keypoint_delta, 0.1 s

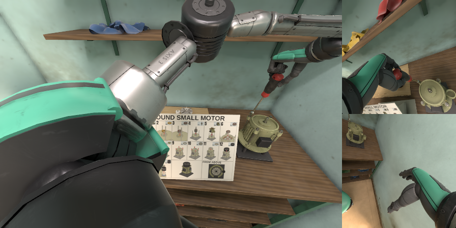R 420 104 -261, 0 100 0, 76 0 66, 96, tips 15 -12 123, 21 106 124, 4 106 125, -13 107 122, -28 104 102. L 395 195 439, 2 98 19, 19 18 -97, 14, tips 16 -26 124, 16 -66 125, 7 -45 63, -10 -43 56, -22 -42 51. Base. Head 57 39. Camera 585, 0 63 78, 100 1 0

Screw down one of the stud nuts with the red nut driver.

R501500501500500500500500500 L501503501492497513505502486t504463484i506537482m500500500r500500500l500500500 E500500
